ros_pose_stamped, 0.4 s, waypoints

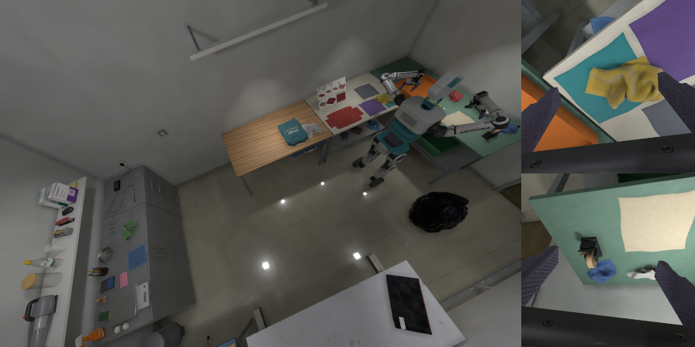R 513 -196 373, 52 -17 -84, 31 95 0, 128. L 370 426 270, 10 22 -97, -88 47 1, 128. Base. Camera -1638 -685 1852, 5 48 -87, 92 -37 -16
right_pose: {position: {x: 0.5126, y: -0.1960, z: 0.3730}, orientation: {x: 0.150, y: 0.947, z: -0.045, w: 0.280}}
right_gripper: {position: 0.1275}
left_pose: {position: {x: 0.3704, y: 0.4264, z: 0.2697}, orientation: {x: -0.511, y: 0.851, z: 0.068, w: 0.100}}
left_gripper: {position: 0.1280}
base: {forward: 0.0000, left: 0.0000, turn_left: 0.000}

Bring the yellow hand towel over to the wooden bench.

right_pose: {position: {x: 0.5132, y: -0.1958, z: 0.3726}, orientation: {x: 0.151, y: 0.947, z: -0.045, w: 0.280}}
left_pose: {position: {x: 0.3634, y: 0.5117, z: 0.1427}, orientation: {x: -0.418, y: 0.908, z: -0.002, w: 0.000}}
base: {forward: 0.0002, left: 0.0000, turn_left: 0.000}
